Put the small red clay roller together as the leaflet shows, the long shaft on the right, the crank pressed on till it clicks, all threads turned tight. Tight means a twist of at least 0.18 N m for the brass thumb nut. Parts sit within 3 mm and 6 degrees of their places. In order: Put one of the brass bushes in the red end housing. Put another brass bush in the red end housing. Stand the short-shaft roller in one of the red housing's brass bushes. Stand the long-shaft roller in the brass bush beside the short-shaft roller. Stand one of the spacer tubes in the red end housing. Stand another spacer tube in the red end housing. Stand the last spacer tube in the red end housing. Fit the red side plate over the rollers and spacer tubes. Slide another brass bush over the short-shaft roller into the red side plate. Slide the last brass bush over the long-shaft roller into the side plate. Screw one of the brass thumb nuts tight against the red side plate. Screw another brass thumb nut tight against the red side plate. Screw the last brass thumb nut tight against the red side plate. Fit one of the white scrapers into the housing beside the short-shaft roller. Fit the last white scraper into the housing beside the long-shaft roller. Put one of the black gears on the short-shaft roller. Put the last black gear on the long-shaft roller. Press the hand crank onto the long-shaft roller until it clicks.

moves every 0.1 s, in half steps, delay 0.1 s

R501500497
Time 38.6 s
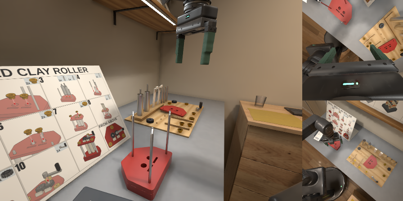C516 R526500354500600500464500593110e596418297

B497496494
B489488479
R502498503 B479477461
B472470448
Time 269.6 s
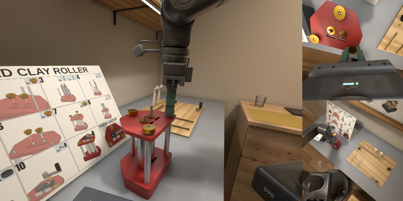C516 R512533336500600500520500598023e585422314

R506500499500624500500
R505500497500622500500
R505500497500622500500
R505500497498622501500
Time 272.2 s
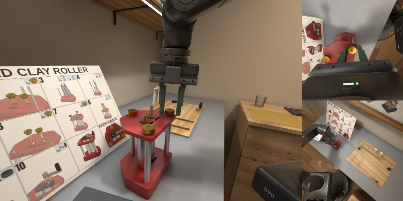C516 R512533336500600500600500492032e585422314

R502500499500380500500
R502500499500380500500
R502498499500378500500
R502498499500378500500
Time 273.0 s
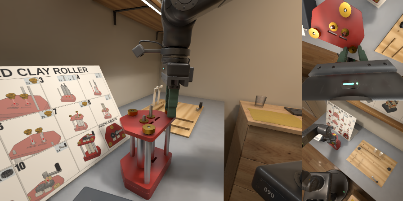C516 R512533336500600500485500599032e585422314

R500500500500380500500
R500500500500380500500
R502500499500380500500
R502498499500380500500
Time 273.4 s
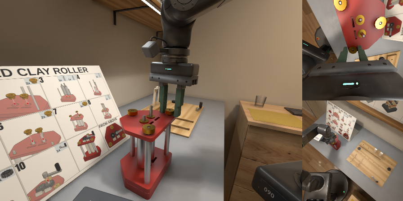C516 R512533336501600500414500550032e585422314

R502498499500378500500
R500498500500378500500
R501500502501380502500
R503500501501386502468
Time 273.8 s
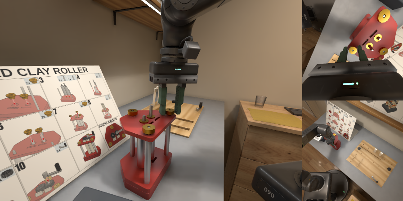C516 R512533336500600500407501464032e585422314

R502498499500416500500
R502498499500450500500
R502500499500478500500
hold
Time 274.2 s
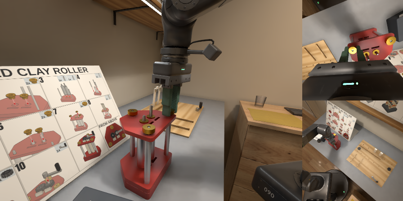C516 R512533336500600501439500421024e585422314

hold
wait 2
R503500501500550500500
R503500501500600500500
R503500501500620500500
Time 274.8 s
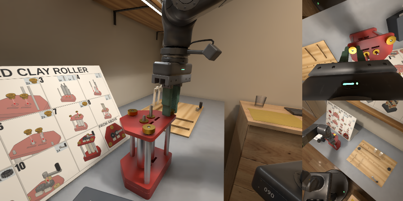C516 R512533336500600501429500429023e585421314

R503500501500620500500
R503500501500622500500
R503500501498622501500
R504500500498622501500
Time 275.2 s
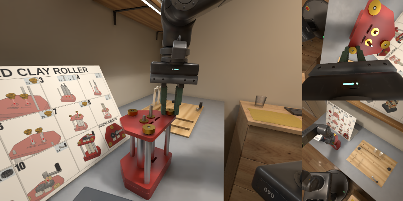C516 R512533336500600501400500510023e585422314

R504500500500622500500
R504500500500622500500
R504500500500622500500
R504500500499622498500
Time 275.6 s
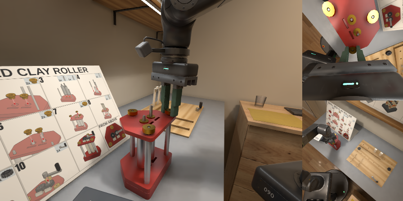C516 R512533336500600500445500584023e585422314

R504500500499622498500
R504500500500622500500
R506500499498622501500
R506500499498622501500
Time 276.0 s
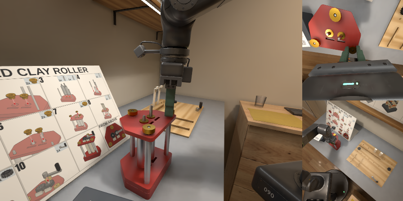C516 R512533336500600500531500595023e585422314

R505500497498622501500
R505500497497622499500
R503500498498622501500
R503500498498622501500
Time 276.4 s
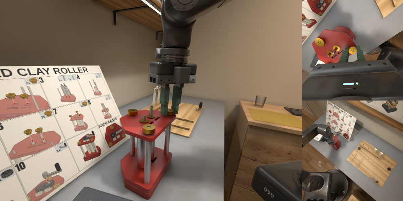C516 R512533336500600500594500535023e585422314

R503500498498622501500
R503500498498622501500
R503500498500622500500
R503500498500622500500
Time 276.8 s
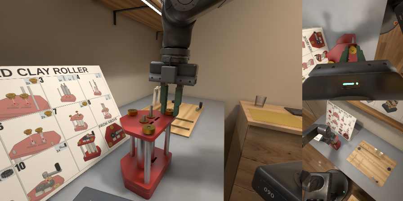C516 R512533336499600500586501449023e585422314

R503500498500616500510
R502500499500586500509
R502500499500552500500
R502500499500524500500
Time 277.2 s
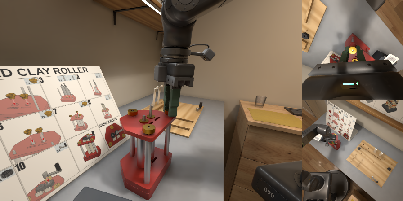C516 R512533336500600500524500403023e585422314

hold
R502498499
hold
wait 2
R502500499500450500500
